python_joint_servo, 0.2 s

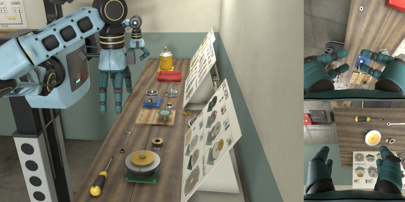R joints -11 108 42 109 -62 111 123, 359 -361 353, 0 0 -100, 0 100 0, 112, tips 19 -66 131, 19 66 131, -19 66 131, -19 -66 131. L joints 99 120 -85 116 -89 103 8, 250 539 185, 0 0 -100, 98 22 0, 22, tips 19 19 109, 19 -19 109, -19 -19 109, -19 20 109. Torso joints 705. Base. Camera 541 -1017 644, -13 90 -41, 99 12 -3
right.servo_j([-0.195, 1.882, 0.740, 1.897, -1.077, 1.945, 2.139])
right.gripper.move(0.112)
right.move_thumb(0.019, -0.066, 0.131)
right.move_index(0.019, 0.066, 0.131)
right.move_middle(-0.019, 0.066, 0.131)
right.move_ring(-0.019, -0.066, 0.131)
left.servo_j([1.724, 2.102, -1.489, 2.027, -1.548, 1.798, 0.146])
left.gripper.move(0.022)
left.move_thumb(0.019, 0.019, 0.109)
left.move_index(0.019, -0.019, 0.109)
left.move_middle(-0.019, -0.019, 0.109)
left.move_ring(-0.019, 0.020, 0.109)
torso.move(0.705)
base.move(0.000, 0.000, 0.000)

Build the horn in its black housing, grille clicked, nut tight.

left.gripper.move(0.023)
left.move_thumb(0.019, 0.020, 0.109)
left.move_index(0.019, -0.020, 0.109)
